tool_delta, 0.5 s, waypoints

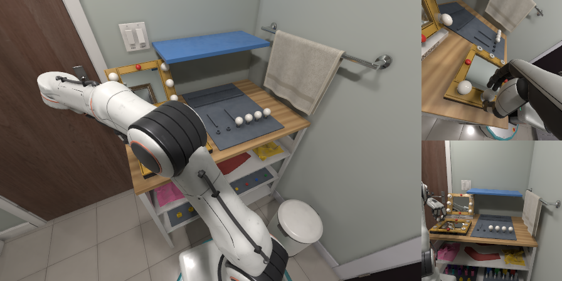R -285 492 485, 0 100 0, 96 0 27, 41, tips 23 35 176, 33 97 177, 9 98 177, -14 59 80, -32 59 73. Base. Head -20 45. Camera 584, 0 71 71, 100 0 0

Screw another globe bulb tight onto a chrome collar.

R500499500500500478508t499496501i500504501m500504500r500497511l502496510 B500500500 E500500
